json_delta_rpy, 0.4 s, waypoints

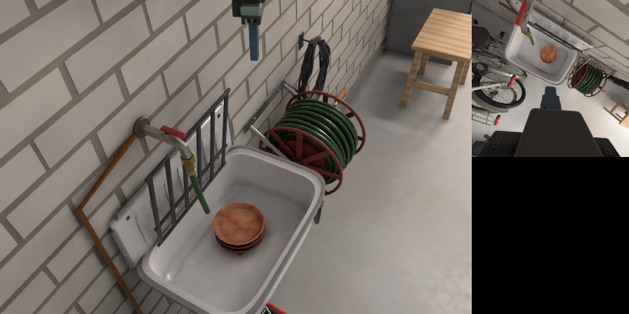R 486 148 716, 4 -3 -100, -38 -93 1, 0. Camera 663 972 1303, -8 -67 -74, -97 23 -10

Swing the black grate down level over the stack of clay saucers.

{"arm": {"position": {"x": 87.4, "y": -87.6, "z": -59.8}, "rotation": {"roll": -0.6, "pitch": -2.2, "yaw": -13.3}}}
